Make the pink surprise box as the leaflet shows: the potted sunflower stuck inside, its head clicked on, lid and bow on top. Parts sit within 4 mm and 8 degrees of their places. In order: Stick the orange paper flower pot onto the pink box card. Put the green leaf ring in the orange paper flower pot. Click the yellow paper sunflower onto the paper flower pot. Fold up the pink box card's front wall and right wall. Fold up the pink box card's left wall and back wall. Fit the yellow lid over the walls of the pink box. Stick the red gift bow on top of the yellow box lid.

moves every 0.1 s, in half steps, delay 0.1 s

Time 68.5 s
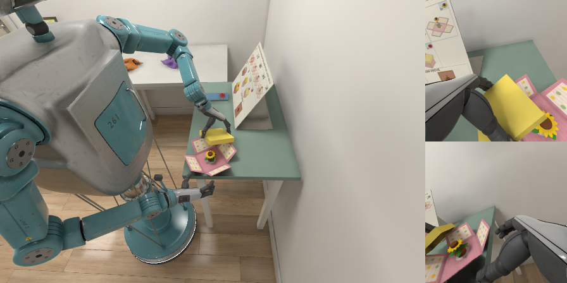C549 R479675349529542586594505466085t515497624i521597625m504597625e383631281 L496666400490590458412472462096t515521618i521389621m504390624e452591475

R506488522 L492494478504500498500
R504484516 L490486474508500496500
R504486514 L492484472510500496500
R506486514 L492484474510500498500
R506486518 L492486474510500498500
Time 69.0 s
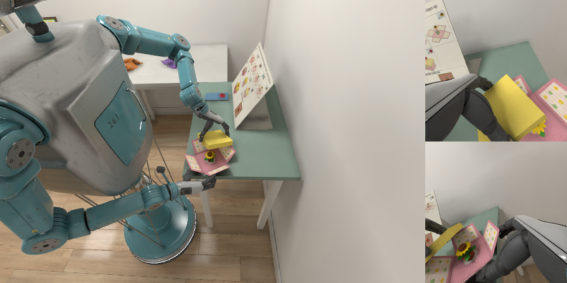C549 R480672355529542586594505466085t515497624i521597625m504597625e382633288 L494663394492592463411476460096t515521618i521389621m504390624e455595471

R506488518 L492488474510500496500
R506490518e506502514 L490490474508500496500e522508472
R508490520e506502514 L490490474508500498500
R508490522e506502520 L490490472506500498500
R508492522e504502522 L490492470506500498500i499503501m501503501
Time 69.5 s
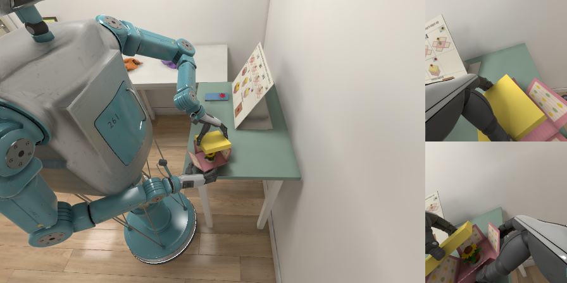C549 R482669360529542586594505466085t515497624i521597625m504597625e383633292 L492660387495595470411482458096t515521618i521389621m504390624e461597463

R506492522e504502522 L490494470506500498500
R508494524e506502522 L490496470506500498500
R508496524e506502524 L490496470506500500500
R508496522e506502522 L490498472506500500500
R504498514e504502514 L494502480508500496500
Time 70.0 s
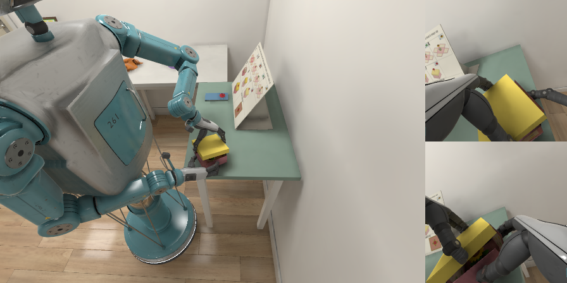C549 R484667366529542586594505466085t515497624i521597625m504597625e385634298 L489659379496597476411486457096t515521618i521389621m504390624e465601454

R502502504 L496506490514500494500
R500504500 L496508494518500494500
R500504500 L498508494520500494500
R500506500 L498508494518500494500
R500506500 L498508496516500494500
